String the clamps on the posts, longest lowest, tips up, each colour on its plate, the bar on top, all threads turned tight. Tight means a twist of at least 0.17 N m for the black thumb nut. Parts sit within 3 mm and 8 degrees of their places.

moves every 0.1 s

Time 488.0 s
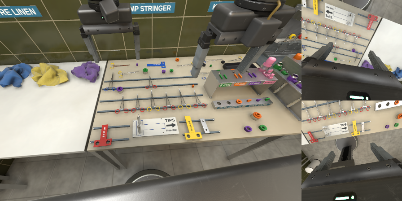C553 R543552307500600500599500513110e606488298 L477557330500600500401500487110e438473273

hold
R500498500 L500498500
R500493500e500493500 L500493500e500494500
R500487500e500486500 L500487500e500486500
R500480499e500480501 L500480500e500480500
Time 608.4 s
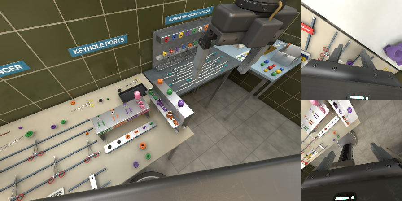C553 R543552307500600500599500513110e605489298 L290654232500600500421501561055e344559205

B547497436
B541497443
B534498453
B525499467
L500499495 B516499478
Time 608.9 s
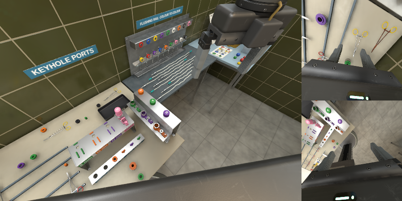C553 R543552307500600500599500513110e605488297 L290653232500600499421501561055e343559209

hold
R499498496 L500500495
hold
L500500499
hold
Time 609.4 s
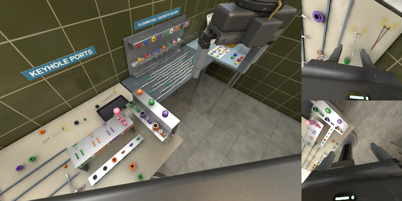C553 R543551307500600500599500513110e606489299 L290654232500600500421500561055e343560213

hold
hold
R500500498
hold
hold
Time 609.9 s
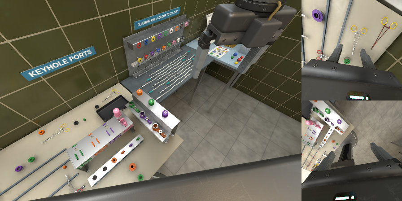C553 R543552307500600500599500513110e606489299 L290654232500600500421500561055e343560212

hold
L494504503500499500500
L488508505
L487509505500499501500
L489508504500499501500
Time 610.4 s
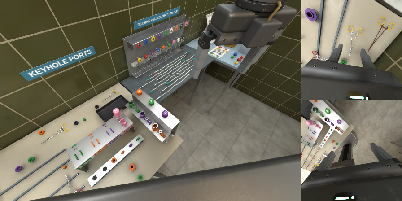C553 R543552307500600500599500513110e606489298 L286656233500600500420500560055e342560218

L494504502
L498501501
hold
hold
hold
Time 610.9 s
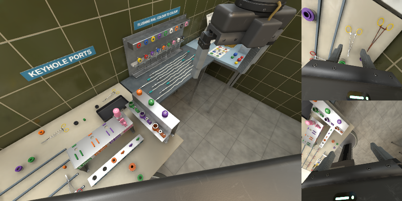C553 R543552307500600500599500513110e606489299 L285657234500600500420500560055e342561221

L500507500500500500494
L501516500500500500483
L502529500
L502539500500499500500
L502541500e502524515
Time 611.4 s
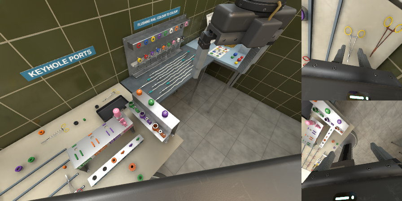C553 R543552307500600500599500513110e606489299 L285670234500600500419500559038e342565225

L501535500
L501526499500500500500
L502518499
hold
hold
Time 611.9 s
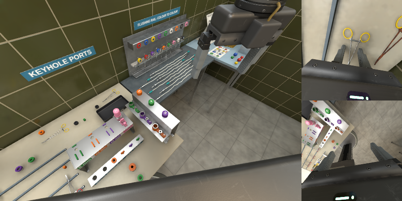C553 R543552307500600500599500513110e606489299 L286679234500600500419500559038e343574229

L500501500
hold
L499501500500500500478
hold
hold
hold
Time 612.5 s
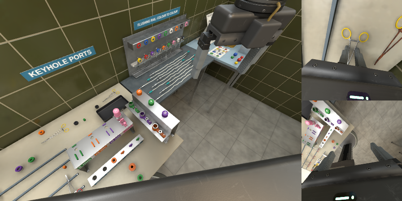C553 R543552307500600500599500513110e606489299 L285680234500600500419500559020e343574229

L500501500
hold
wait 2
L500494500
L500485500
L499469500
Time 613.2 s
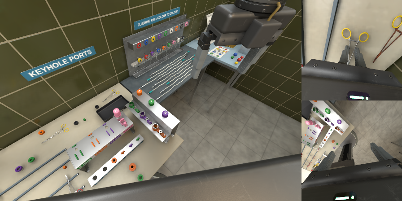C553 R543552307500600500599500513110e606489299 L286676234500600500419500559019e343571228

L501456500
L507447499500501500500
L518448498500502500500
L534462496500505499500
L548476495500509499500
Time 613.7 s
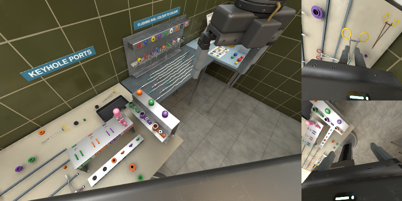C553 R543552307500600500599500513110e606489299 L295653233500600500422500563019e343557210

L558489495500511499500
L565495496500511500500
L569499497500511499500
L569499496500511499500
L569500496500512499500
